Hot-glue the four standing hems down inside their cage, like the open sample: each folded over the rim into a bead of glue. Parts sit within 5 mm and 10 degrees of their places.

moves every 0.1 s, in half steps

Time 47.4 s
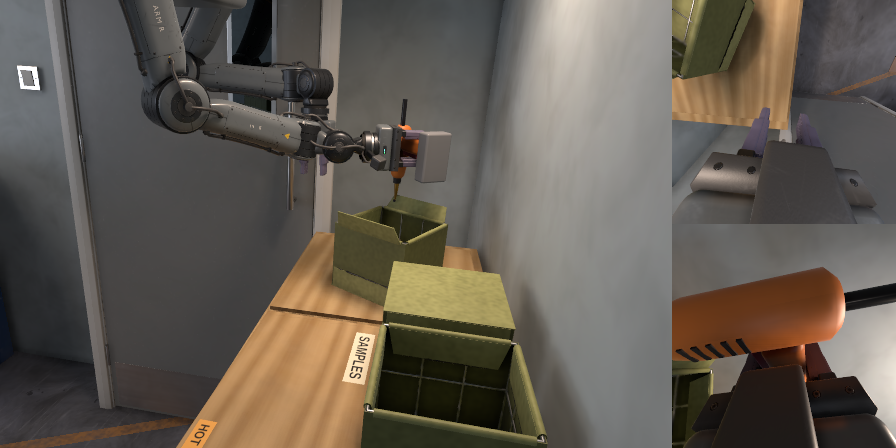C519 R558545517600500509500400500048e431521467 L489570548502600493403503524040e404513571

R524498476 L502500498496464498500
R530498476 L502498500496464498500
R531498478500500500496 L500498500494466500500
R530498474 L502500498494466500500
R530500474 L502500498494466498500
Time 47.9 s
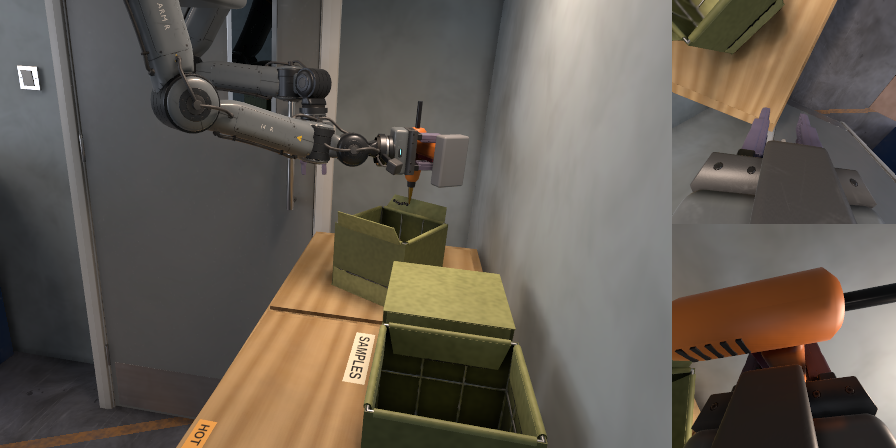C519 R566545510600500509500400500047e436521465 L490569548505599489401504490040e402511573

R531498478 L502500500494464498500
R528498476 L500500500496464500500
R530498474 L502500498496466500500
R530498476 L504498498494466498500
R530498476 L502498500494464498500
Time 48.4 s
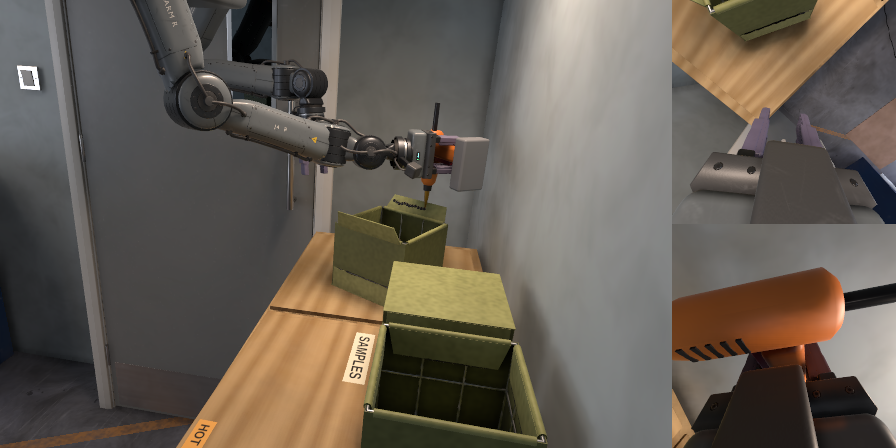C519 R574544503600500509500400500047e442519462 L490569547510599487410504457040e400510578

R528498476 L500500500494464498500
R530496476 L502500500494466498500
R528500476500500500510 L502500500494466500500
R523500482500500500506 L502500498494466500500
R511498491 L502500500496470500500
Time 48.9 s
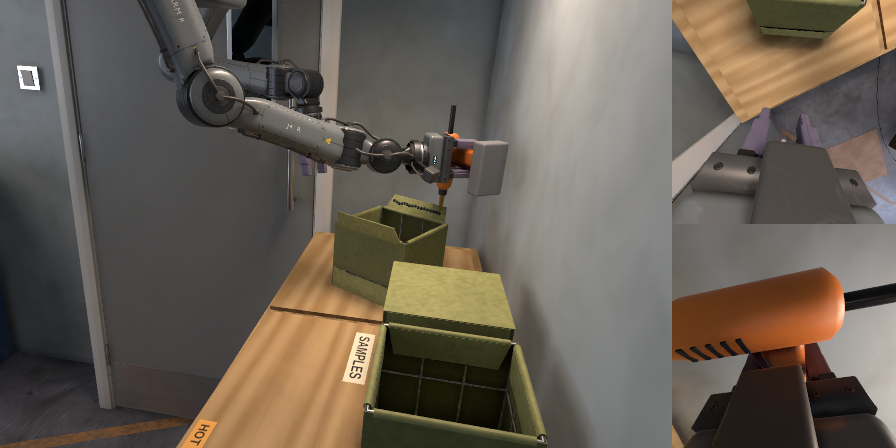C519 R581545497600500509500400500047e448518460 L490569547515598486429500430040e398508586

L500500502498478498500
R498498500 L500500500498486498500
hold
L502498498498498500500
hold
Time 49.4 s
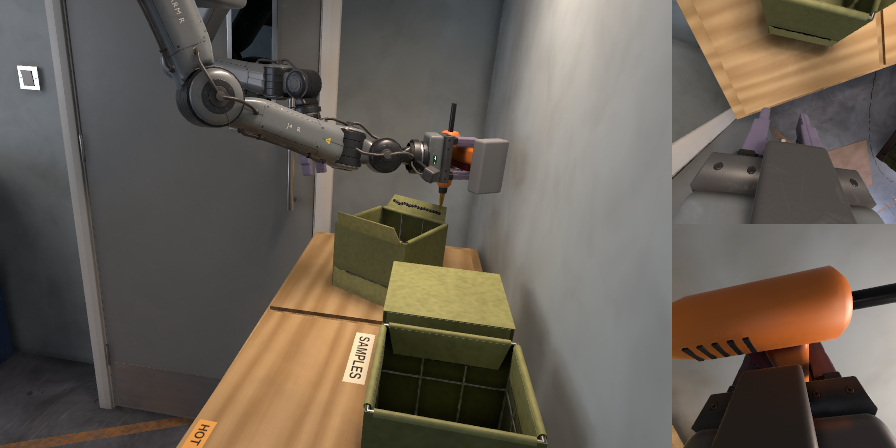C519 R581545497600500509500400500054e448518460 L490569547517597485436500423040e399508591

hold
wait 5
R502496502
hold
hold
hold
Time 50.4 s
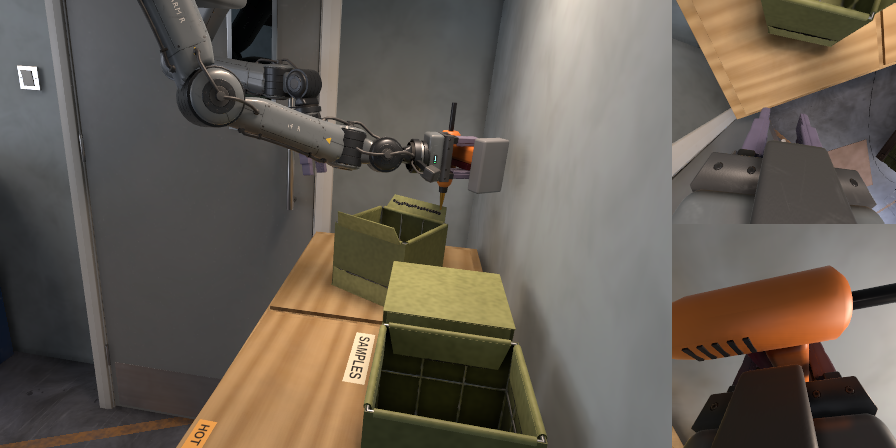C519 R581544498600500509500400500054e448517460 L490569547517597485436500423040e398508590

R495494492
R489488483498498500500
R478486471498492500500
R474484466500484500500
R472488468500476500500
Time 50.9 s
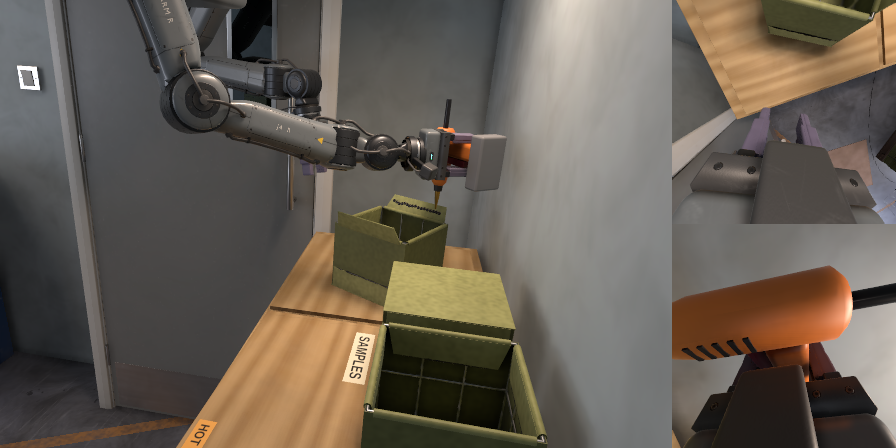C519 R577542493599500513500400500054e442519450 L490569547517597485436500423040e398508590

R472494472500470500500
R470498476500466500500
R470498476500466500500
R470498474500466500500
R470498474500466500500
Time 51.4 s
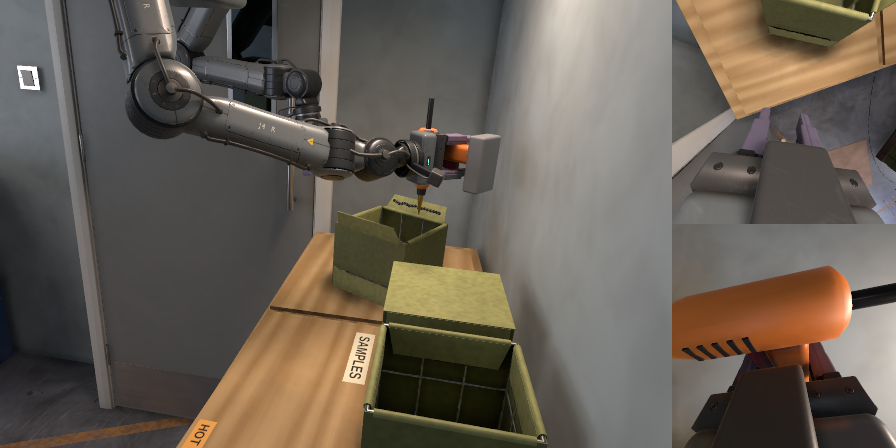C519 R568541485590500544500400500054e438516428 L490569547517597485436500423040e398508590

R470498474500466500500
R470498474500466500500
R470498472500466500500
R470500470500470500500
R472508468500480500500
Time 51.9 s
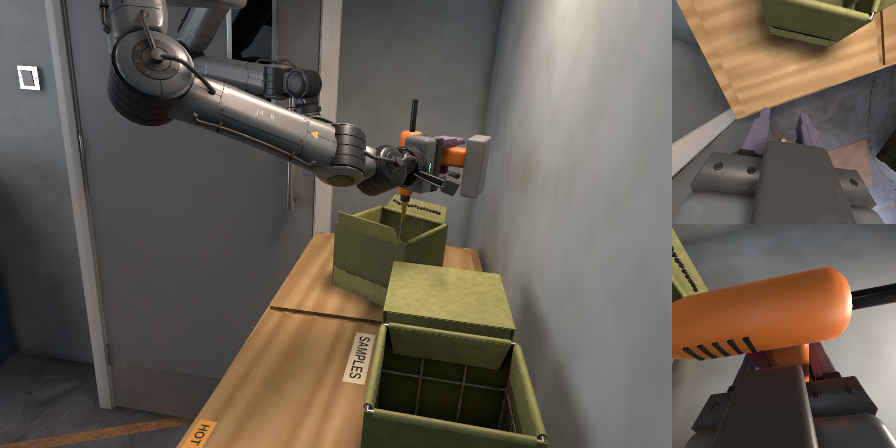C519 R559541478572500570500400500054e441508412 L490569547517597485436500423040e398508590

R474512470500488500500
R481510479
R489506485500498498490
R494504496
R492500505
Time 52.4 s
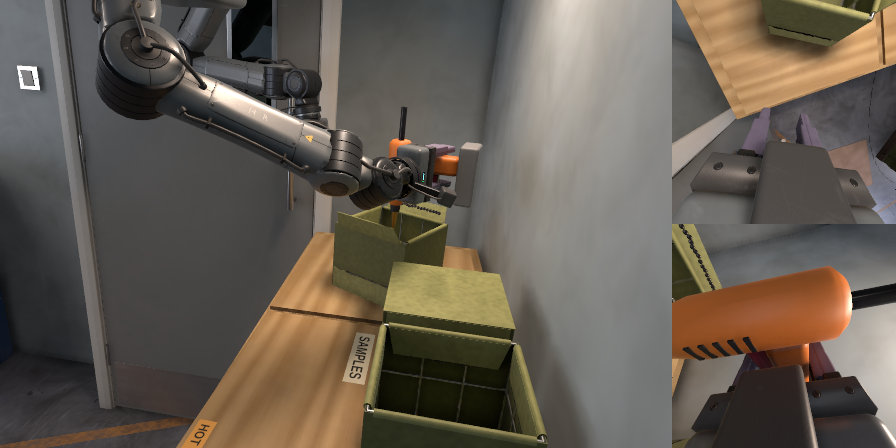C519 R554544473567500574500400500054e439506409 L490569547517597485436500423040e398508590

R485498513
R475500520
R472498524
R472498524
R472498524500500500496
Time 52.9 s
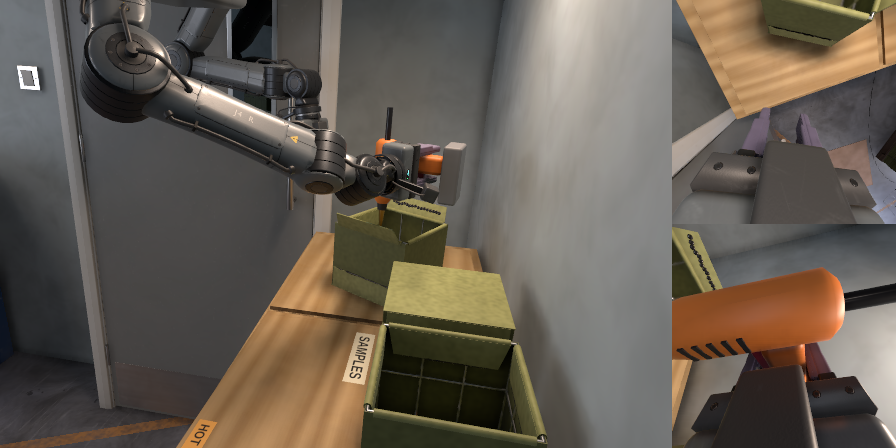C519 R548544478567500574500400500047e434507408 L490569547517597485436500423040e398508590

R472498524
R472498526
R470498524
R470498524
R472498524
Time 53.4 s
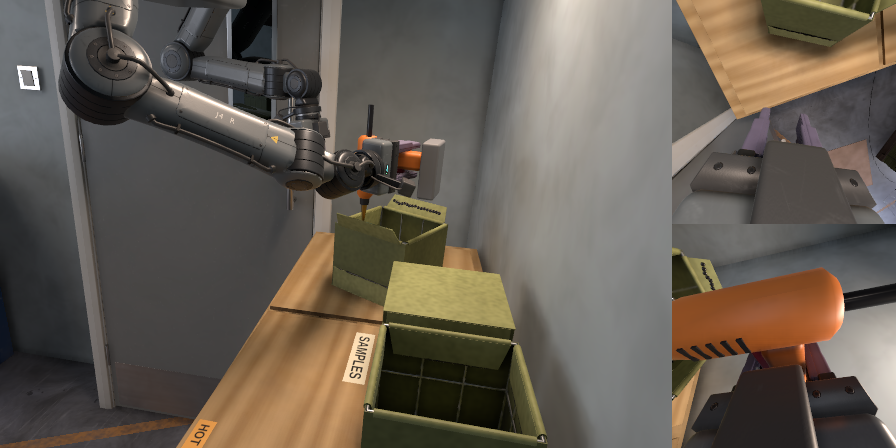C519 R539544485568500574500400500047e427508409 L490569547517597485436500423040e398508590

R472498524
R470500524
R472498524
R474500524500500500510
R479500517500500500506
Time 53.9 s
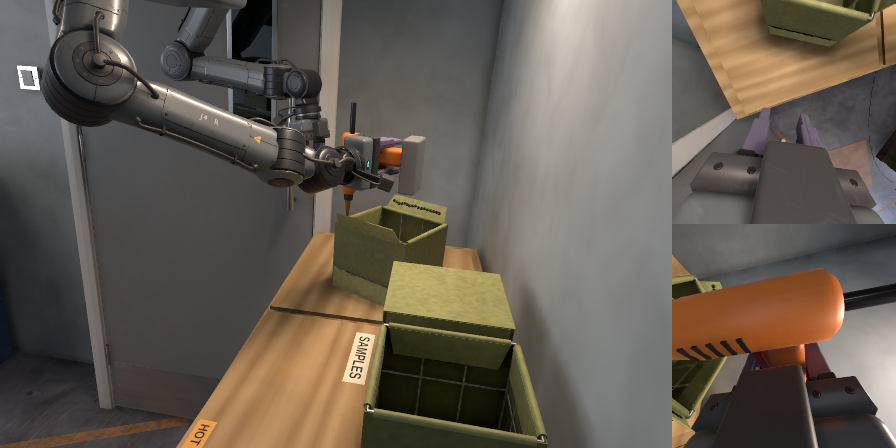C519 R532544491568500574500400500047e422509409 L490569547517597485436500423040e398508590

R487498511
R498498502
R504498498
R504498498
hold
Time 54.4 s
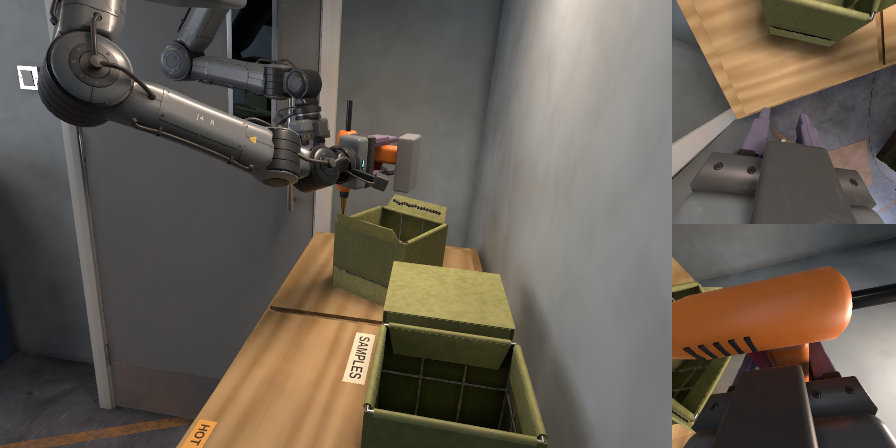C519 R530544493568500574500400500054e421510410 L490569547517597485436500423040e398508590

hold
hold
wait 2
R502488504 L514500497
R504474506 L532500492
R506462502500502504500 L559500486
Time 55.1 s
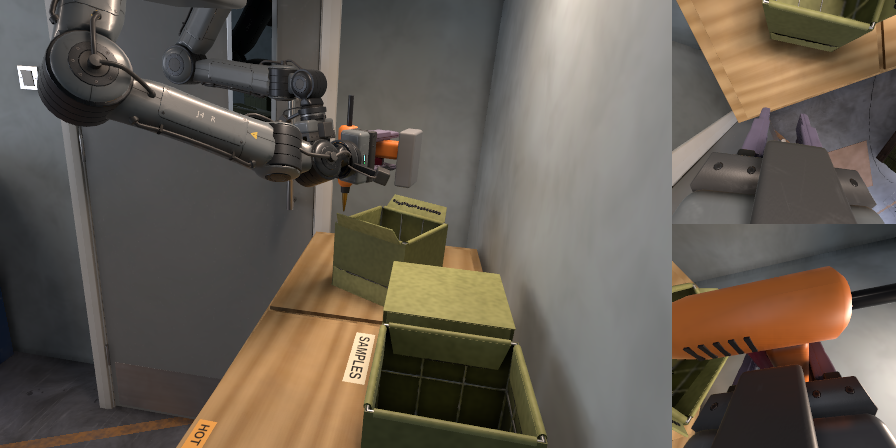C519 R531541494568500574500400500054e421509409 L495569546517597486436500423040e401510587

R503456492504506506500 L581500483
R494470470509512511500 L593498480
R485488449511518517500 L595498480
R478498433513520521500 L597498480
R477502427515522521500 L599498479
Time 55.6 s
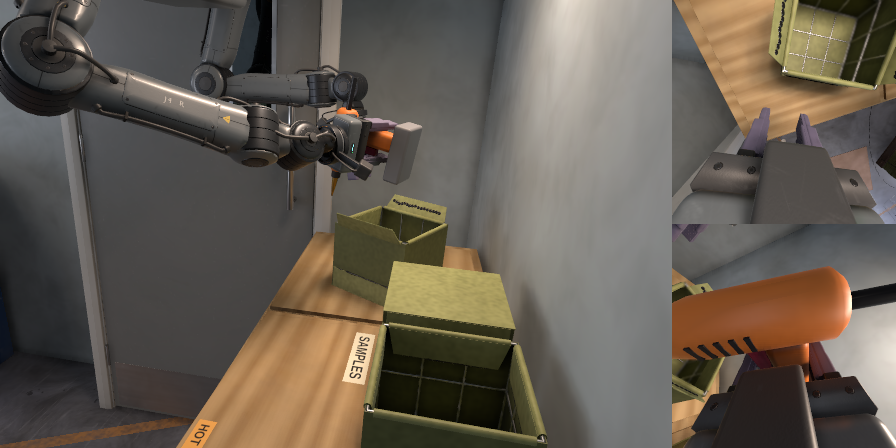C519 R528536484576504565513401490054e411506405 L518569541517598485436499423040e422520572

R477504427515522521500e439482490 L599498479
R475506427515522521500e443480490 L597500481
R475506427515522519500e449474485 L597498481
R477506427515524521500e455472483 L597498480
R477504429513522521500e459470483 L593498480
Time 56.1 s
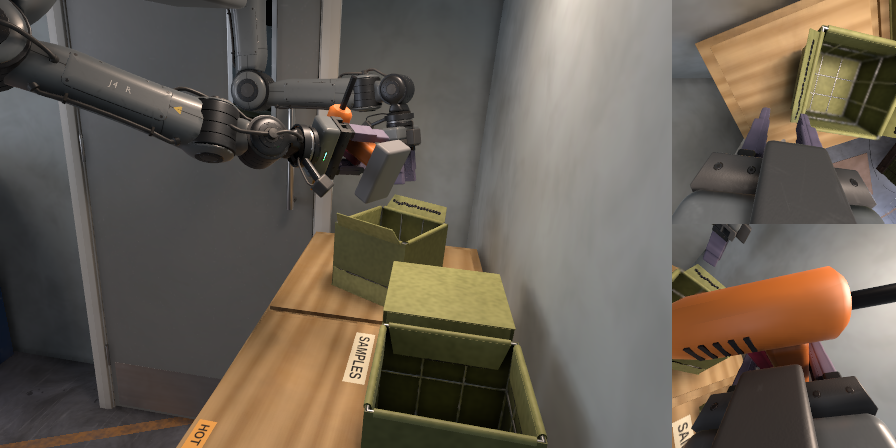C519 R521538463587512548528408471054e396499401 L545569535517598485436499423040e449522566

R478504435513520519500e465472484 L585498482
R483504451511516513500 L565498488
R490502471507510508500 L542500493
R495500488502504504500 L518500497
hold
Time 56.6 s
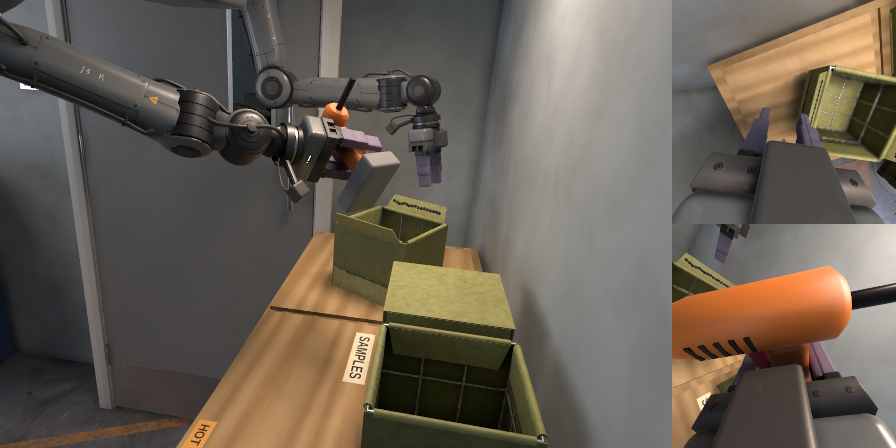C519 R517539452591518538534415460054e390494398 L561569532517598485436500423040e464520564

hold
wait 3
R500500498
hold
hold
hold
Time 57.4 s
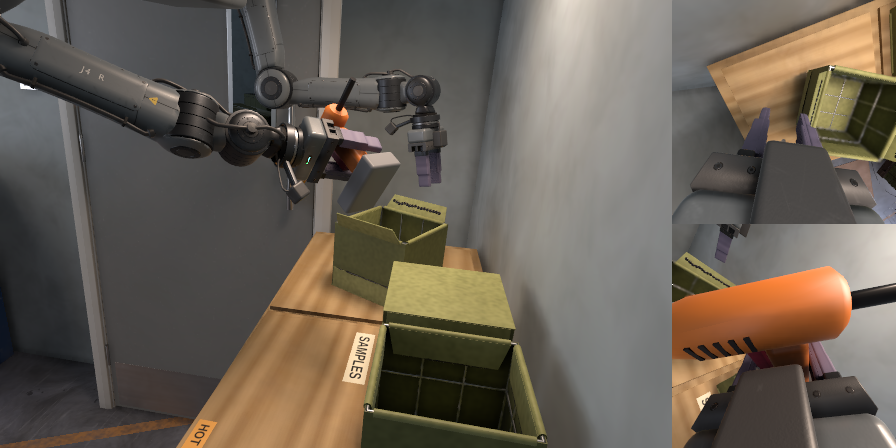C519 R517539452591518538534415460054e390494398 L560569532517597485436500423040e464520564

R497502490502504502500 L500514500
R493508478506506504500 L500532498
R488514465515512507500 L496556498
R483518449519518509500 L496568496
R478522441521520511500 L489556491
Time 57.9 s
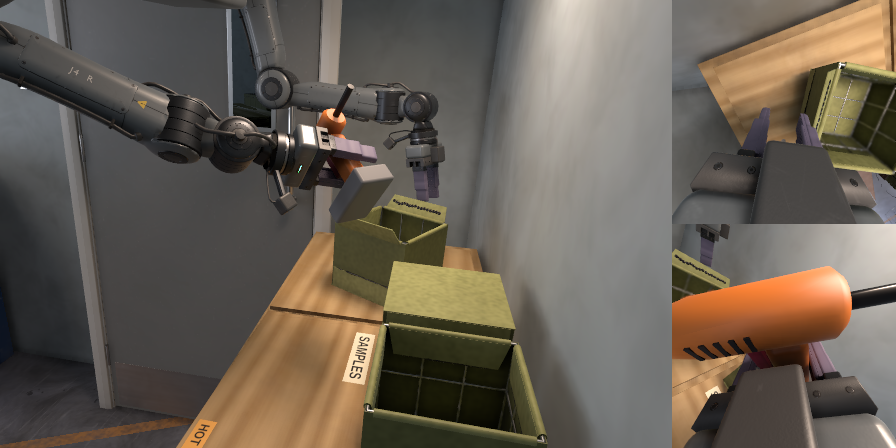C519 R514542444593519532533421449054e386493399 L560580532517598486436500423040e465520566

R478524439523522511500 L485528481
R480524437523522511500 L478498473500498500500
R478524439523522511500 L472478466
R478524437523522511500 L467482458
R478524437523520511500 L465498458
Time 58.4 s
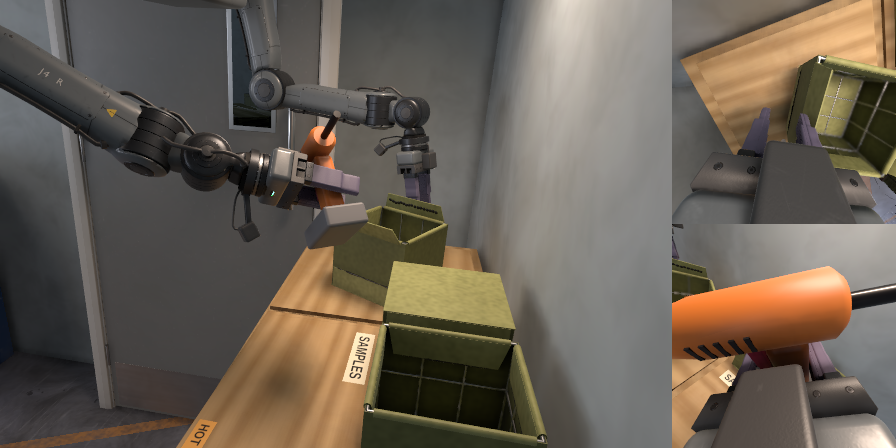C519 R508549427596523517528438427054e379490401 L553580524517598486437500423040e460521566

R478524439523520513500 L472516466502500498500
R478524439521522513500 L482530477504500498500
R478524441521522511500 L493542490504500498500
R478522445521520509500 L500544498504500496468
R483516459515514507500 L500534500504502496500
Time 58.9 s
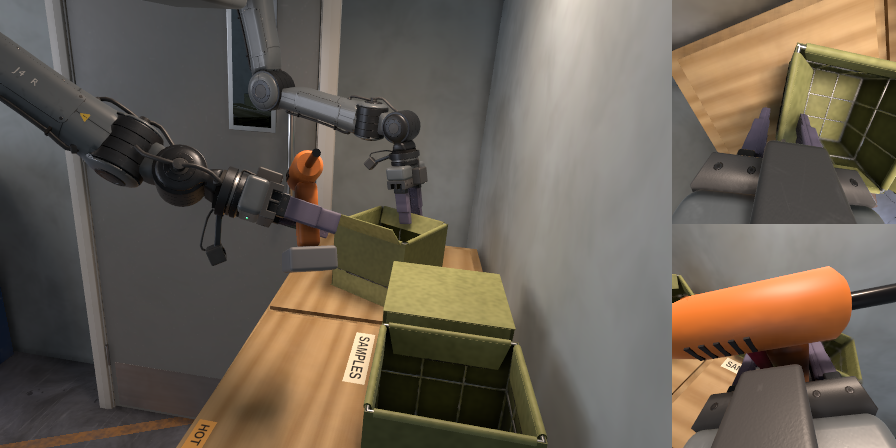C519 R501556411595531504517458411055e375489402 L549589519519597489437504423040e460521569

R490508475508508505500 L500522502
R497502488504504502500 L502510500
R500500496
hold
R500498500
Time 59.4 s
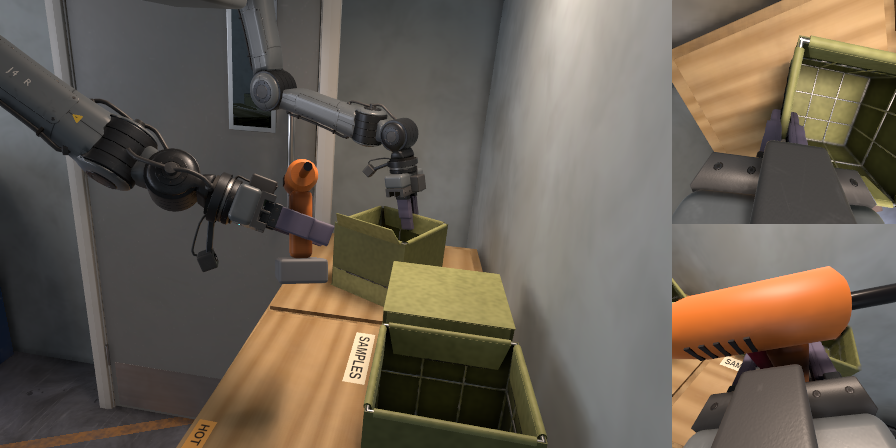C519 R500558408595532501514462409055e374488403 L549592519520597490436505423012e461521570

hold
L502498498500500500495
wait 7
L502498498
hold
hold
L500498498
hold
L500498498500498500528
hold
hold
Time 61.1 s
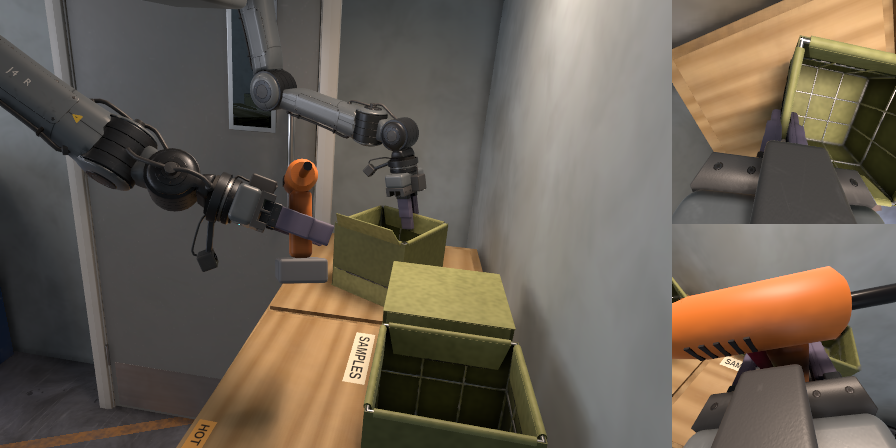C519 R500558408595532501514462409055e374488403 L549592519520597489436505423012e461521569

hold
hold
hold
hold
hold
R500500498 L500498500
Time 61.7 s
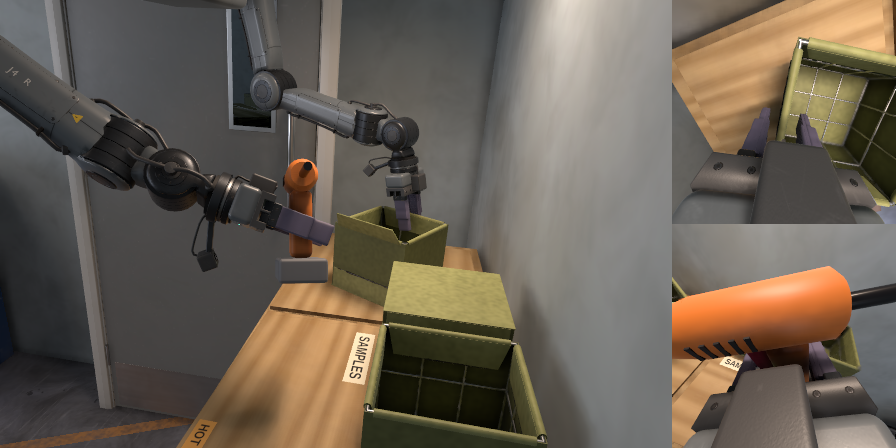C519 R500558408595532501514462409055e374488403 L549592518520597490437505423040e461521569

R498508494504502502500 L500488500
R495520488508506501500 L500474500
R490538475512512499500 L498454498
R488556465516516499500 L493436492
R485566461520518501500 L482434475498502502500
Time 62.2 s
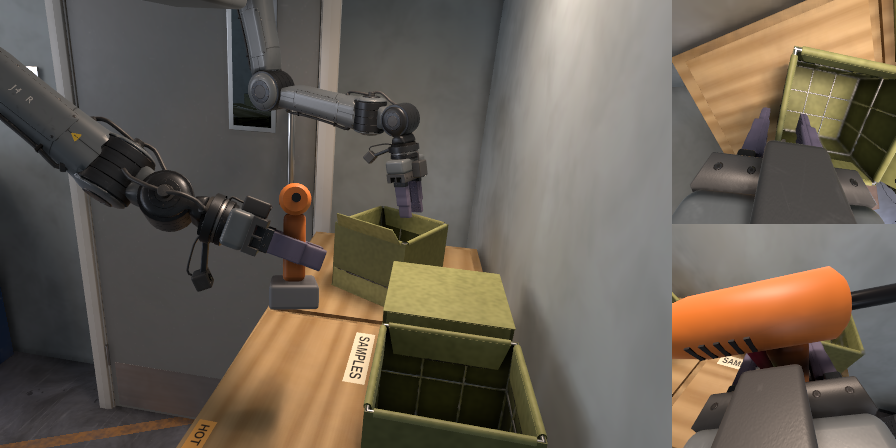C519 R498566403595532497507470405055e375493407 L548582518520597490437505423040e460522570

R483570459520518501500 L469440456496502504500
R483570457520518501500 L456450439496502504500
R483570459520518501500 L447460429496502504500
R483568459520518501500 L441476426
R483568459520518501500 L437490424
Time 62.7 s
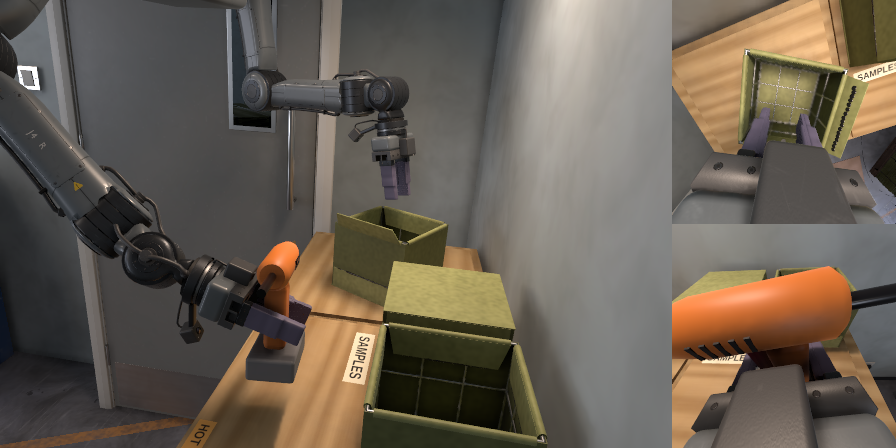C519 R494584393594533488492488401055e381504416 L537569503517598486435501424040e456522566

R488564467518516501500 L437496424
R490558475514512501500 L439498422
R495548484 L437500422
R498540494 L437502424
R498530500 L441510432
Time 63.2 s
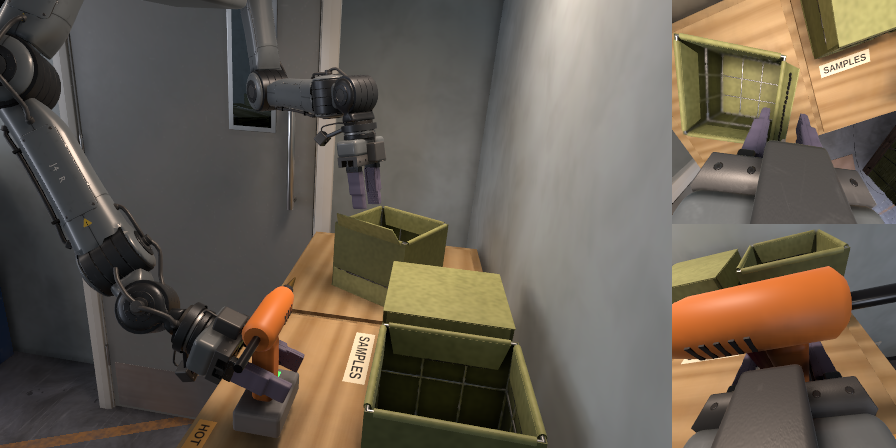C519 R491602386592535482481500402055e391511422 L518569481517598487435501424040e459521564

R500524500 L452524441
R500516496 L467550460
R500510498 L485568481
R498508500 L500558500
L511532513
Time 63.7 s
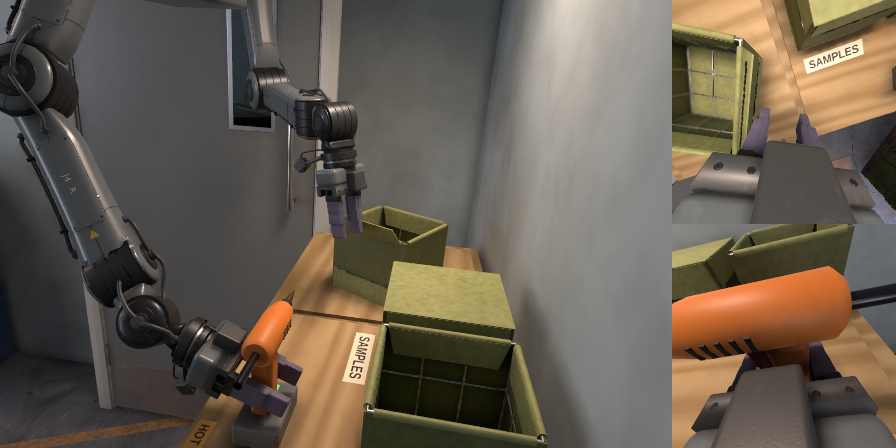C519 R491606386592535482481500402055e396513423 L510582472517598487435501424040e459520559

R502502500 L524500524
L530480536
L535482544
L535496544498500500500
R500500500 L530516536498500502500
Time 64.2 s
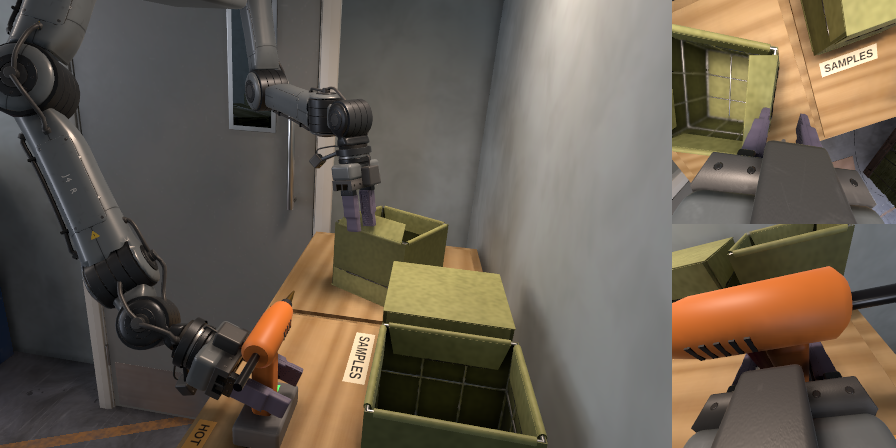C519 R491606386592535483481500402055e396513423 L518580481517598485435500424040e458521564

L522530525498500502500
L509540511496500502500
L502546504494500504468
L500536498
R500502500500502500527 L500522498
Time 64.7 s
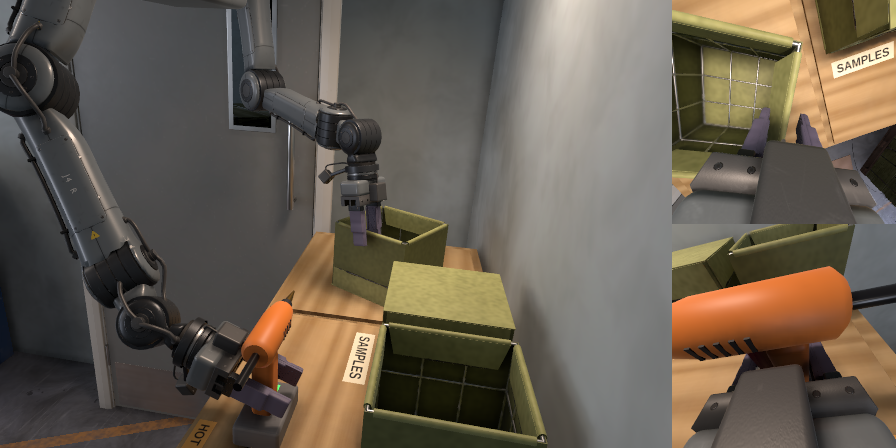C519 R491606386592535483481500402055e396513423 L521590485513597482435495424040e455521562

L500510500498500500500
hold
hold
hold
hold
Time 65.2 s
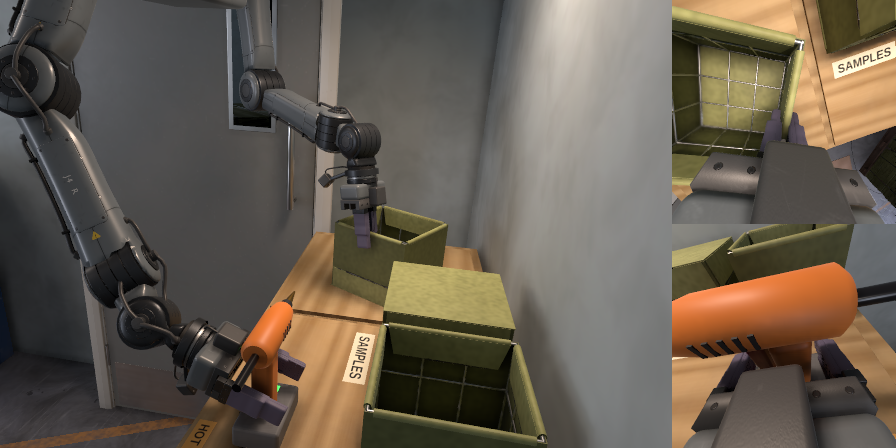C519 R491607386592535482481500402082e396514423 L521592485513597481435494424012e455521562

L500498498500500500495
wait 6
L500498500500502500528
hold
hold
hold
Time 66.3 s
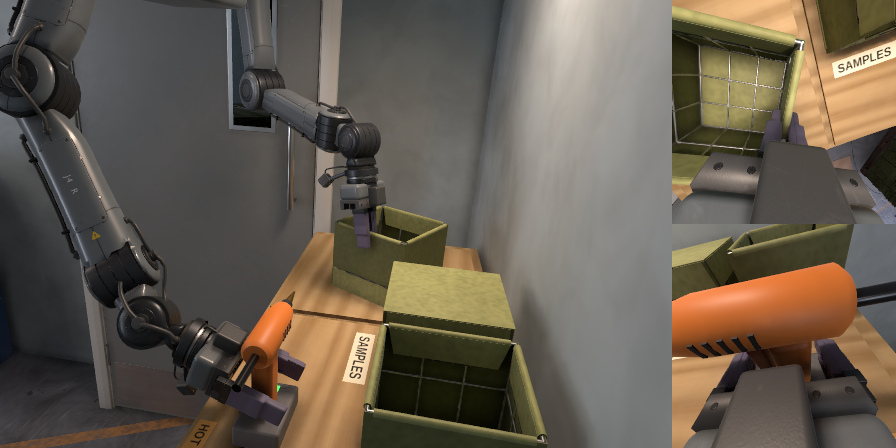C519 R491607386592535482481500402082e396514423 L521592484514597482435495424012e455521562

hold
hold
hold
hold
R498498500 L500494500
R490498501 L500484500
